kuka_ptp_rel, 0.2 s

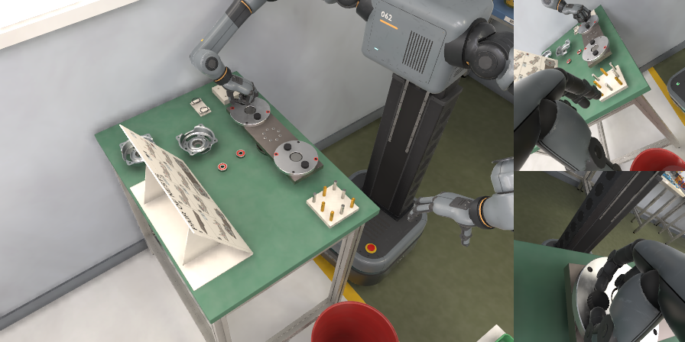R joints 23 80 -46 79 -69 92 39, 384 -400 60, 0 0 -100, -74 68 0, 9, tips 17 28 108, 25 62 109, 6 45 63, -13 42 57. L joints 7 78 7 106 118 -93 -67, 449 379 242, 0 0 -100, 0 100 0, 96, tips 17 13 122, 29 -106 123, 6 -107 125, -18 -107 121. Torso joints 739. Base. Camera 1109 503 1124, -41 -47 -78, -74 67 -3

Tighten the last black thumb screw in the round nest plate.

R: PTP_REL {A1 -9.14, A2 4.35, A3 4.40, A4 2.80, A5 11.20, A6 -12.65, A7 14.11}
R: GRIP(0.0)
L: PTP_REL {A1 0.10, A2 -0.02, A3 -0.10, A4 -0.06, A5 -0.03, A6 -0.01, A7 0.00}
